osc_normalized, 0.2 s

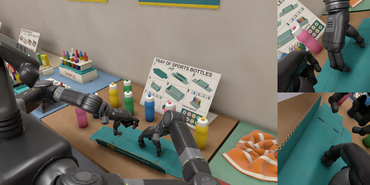R 483 -83 16, 0 1 -100, -1 100 1, 71, tips 20 0 124, 23 88 125, 7 85 124, -10 42 57, -22 41 52. L 453 20 85, 13 -7 -99, -87 48 -15, 33, tips 14 -14 110, 15 -81 110, 6 -44 74, -10 -40 66, -21 -39 60. Base. Camera -103 -510 699, 68 56 -48, 61 -79 -4

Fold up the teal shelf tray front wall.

[0.000, 0.000, 0.000, 0.000, 0.000, 0.000, -0.18, 0.000, 0.000, 0.000, 0.000, 0.000, 0.000, 0.000, 0.000, 0.000, 0.000, 0.000, 0.000, 0.000, 0.000, 0.000, 0.000, 0.000, 0.000, 0.000, 0.000, 0.000, 0.31, 0.000, 0.000, 0.000, 0.000, 0.000, 0.000, 0.000, 0.000, 0.000, 0.000, 0.000, 0.000, 0.000, 0.000, 0.000, 0.000, 0.000, 0.000]
